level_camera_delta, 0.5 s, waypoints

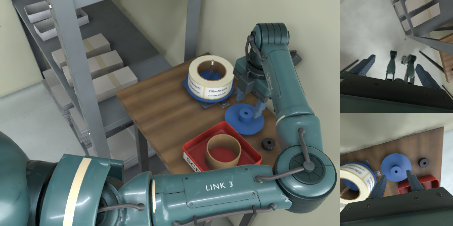R 206 638 537, 0 100 0, 53 0 -85, 54. L -428 444 598, 0 100 0, 99 0 -15, 110. Base. Camera 712, 1 78 62, 100 -1 0

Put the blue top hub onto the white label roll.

R500539501500500500500 L500500500 B500500500
